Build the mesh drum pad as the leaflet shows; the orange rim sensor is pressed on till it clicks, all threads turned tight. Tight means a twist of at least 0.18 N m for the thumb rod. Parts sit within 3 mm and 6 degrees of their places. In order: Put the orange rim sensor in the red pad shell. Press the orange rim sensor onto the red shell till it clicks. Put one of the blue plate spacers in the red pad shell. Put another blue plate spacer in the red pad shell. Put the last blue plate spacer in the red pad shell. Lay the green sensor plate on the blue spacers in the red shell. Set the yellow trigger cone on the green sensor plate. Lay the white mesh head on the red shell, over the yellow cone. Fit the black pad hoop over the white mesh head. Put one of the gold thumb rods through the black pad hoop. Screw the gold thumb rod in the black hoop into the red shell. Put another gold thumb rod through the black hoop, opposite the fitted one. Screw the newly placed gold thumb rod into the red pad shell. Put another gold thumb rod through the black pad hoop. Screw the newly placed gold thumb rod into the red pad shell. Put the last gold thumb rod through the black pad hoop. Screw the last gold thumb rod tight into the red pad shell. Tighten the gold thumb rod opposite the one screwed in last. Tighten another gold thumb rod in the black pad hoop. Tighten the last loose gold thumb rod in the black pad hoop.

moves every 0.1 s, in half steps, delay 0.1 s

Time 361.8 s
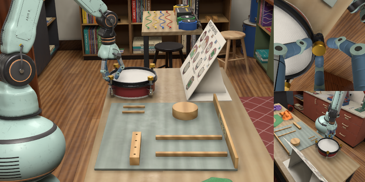C522 R471642651500600501400500490031t500477647i520512647m479512647e415524615

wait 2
R500500500500500500500
hold
Rt500505500i496498500m505497500
R500502500500504500500
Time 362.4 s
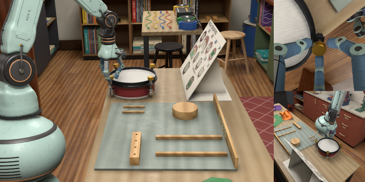C522 R471642651500600501404500471031t500477647i520512647m479512647e415524615

R500502500500512500500t500505500i496497500
R500502500500550500500t500502499i498498499m503498499
R500502500502588501500t500505497i493496496m507496496
R500502500502606501500t500509496i488494494m511493494
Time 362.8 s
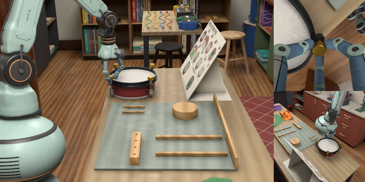C522 R471642651500600501401500488023t500480647i517509647m483510647e415524615

R500500500502610501500t500512495i486493493m514491492
R500498500502610501500t500511495
R500498500500610503500m513492493
R500500500500612503500
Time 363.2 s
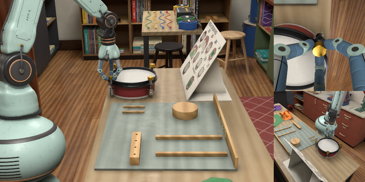C522 R471643651501600501422500563020t500482646i516509646m485509646e415524615

R500500500502612501500i487494494
R498498499500610500500
R498498499500612503500
R500498500502610501500
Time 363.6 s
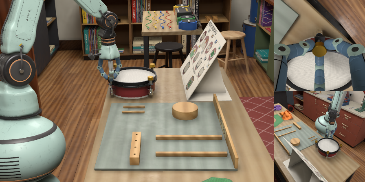C522 R471643651501600501494499600020t500482646i516509646m485510646e415524615

R500498500502610501500
R500498500502610501500i487493493m512491493
R500498500502610501500
R500498500502610501500
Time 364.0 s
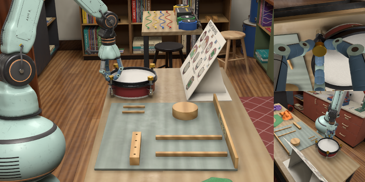C522 R471643651500600501569499572020t500482646i516509646m485510646e416524615

R500498500502610501500
R500498500502612501500
R500498500502608501500
R500498500502610501500
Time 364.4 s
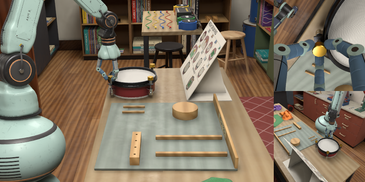C522 R471643651501600501600499498020t500482646i516509646m484509646e415524615

R500498500502612501500
R500498500502610501500
R500498500502608501500
R500498500502610501500
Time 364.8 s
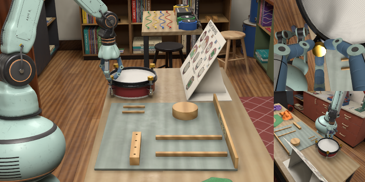C522 R471643651501600501567500426020t500482646i516509646m485509646e415524615

R498498499502610501500
R498498499502610501500
R500498500500610503500
R500498500500610503500
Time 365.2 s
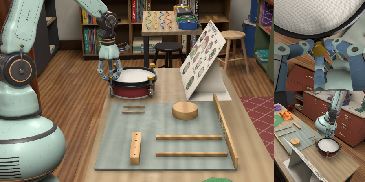C522 R471643651500600501491501400020t500482646i516509646m485509646e415524615

R500498500500602500500
R498498499500566500500
hold
R500498500500504500500
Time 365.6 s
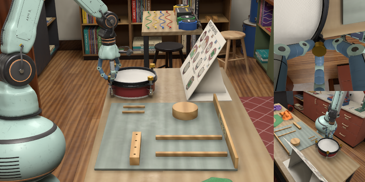C522 R471643651500600501430501429020t500482646i516509646m485509646e416524615

Ri487495493m512491493
hold
hold
hold
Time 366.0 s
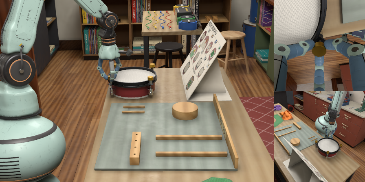C522 R471643651500600501429501430020t500482646i515509646m484509646e416524615

hold
R499496502
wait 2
R500496500500496500500t500505498i493497497m506495497
R500496500500486500500t500499500i499500500m501500500
R500496500500450500500t500498500i502501500m498501500
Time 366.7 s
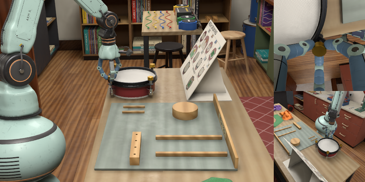C522 R471643651500600501430500429020t500482646i515509646m484509646e416524615

R497496500500412497500t500497500i503501500m498502500
R498498499500394497500
R500500500498392499500
R502502501498388499500m498501500
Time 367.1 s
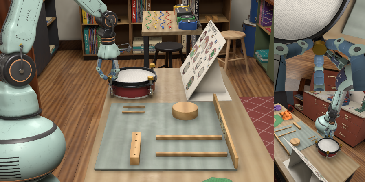C522 R470642651501600501477501403026t500479646i518511646m482510646e415523615

R500502500498390499500t500499500i501500500m498501500
R498500499500390500500i502501500
R500500500500390500500t500498500m499501500
R500500500498390499500
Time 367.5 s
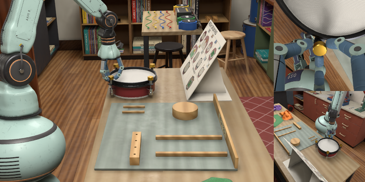C522 R470642651500600501556500417029t500478646i519511646m480511646e415524615

R500500500498392499500
R500500500498392499500
R500500500498388499500
R500500500498388499500
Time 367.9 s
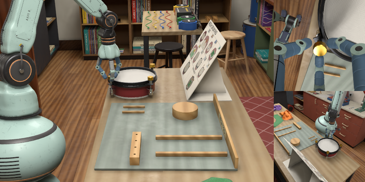C522 R471642651500600501599500484031t500476646i520512646m480512646e415524615

R500500500500392500500
R500500500500392500500
R500500500498392499500
R500500500498390499500
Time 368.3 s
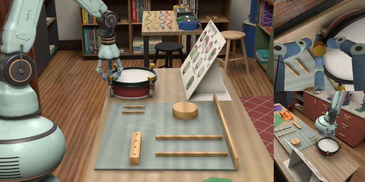C522 R471642651500600501578499562031t500476646i520512646m480512646e415524615

R500500500498390499500
R500500500498388499500
R500500500498390499500
R500500500500390500500
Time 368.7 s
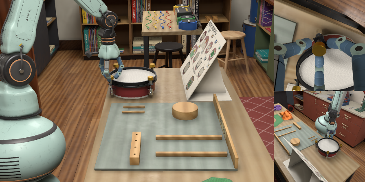C522 R471642651500600500508500600031t500476646i520512646m480512646e415524615

R500500500500392500500
R500500500500390497500
R500500500500390497500
R500500500498390499500
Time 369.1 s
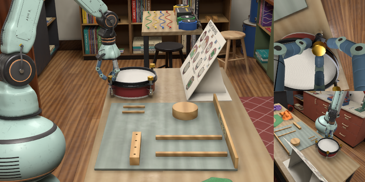C522 R471642651500600501432500573031t500476646i520512646m480512646e415524615

R500500500498390499500
R500500500498390499500
R500500500498398499500
R500500500500434500500
